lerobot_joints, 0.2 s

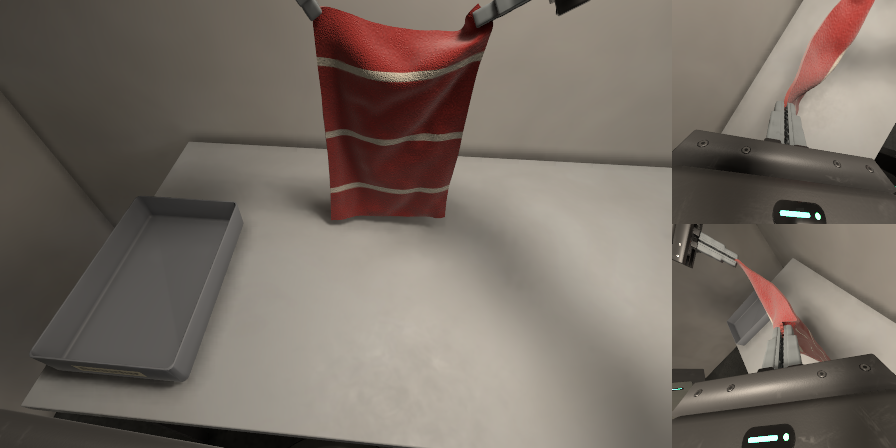R joints 119 31 -104 70 -41 50 -76, 659 -122 466, 14 79 -60, 87 -38 -31, 3. L joints 130 24 -108 77 -57 30 -92, 657 122 469, 38 -44 -81, -90 -39 -20, 3. Torso joints 731. Base. Head 8 50. Camera 127 10 622, 64 9 -77, 14 -99 0
{"right_j1.pos": 119.3, "right_j2.pos": 30.8, "right_j3.pos": -104.5, "right_j4.pos": 70.0, "right_j5.pos": -40.9, "right_j6.pos": 50.0, "right_j7.pos": -75.5, "right_grip.pos": 3, "left_j1.pos": 129.6, "left_j2.pos": 23.7, "left_j3.pos": -108.3, "left_j4.pos": 77.0, "left_j5.pos": -57.2, "left_j6.pos": 30.4, "left_j7.pos": -92.3, "left_grip.pos": 3, "t1.pos": 730.9, "forward.pos": 0.0, "left.pos": 0.0, "turn_left.pos": 0.0, "pan.pos": 8.1, "tilt.pos": 49.9}

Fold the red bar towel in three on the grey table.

{"right_j1.pos": 120.6, "right_j2.pos": 25.4, "right_j3.pos": -108.9, "right_j4.pos": 58.4, "right_j5.pos": -40.1, "right_j6.pos": 56.2, "right_j7.pos": -79.7, "right_grip.pos": 0, "left_j1.pos": 129.5, "left_j2.pos": 19.8, "left_j3.pos": -110.7, "left_j4.pos": 67.4, "left_j5.pos": -56.0, "left_j6.pos": 33.6, "left_j7.pos": -97.6, "left_grip.pos": 5, "t1.pos": 730.8, "forward.pos": 0.0, "left.pos": 0.0, "turn_left.pos": 0.0, "pan.pos": 8.1, "tilt.pos": 49.9}
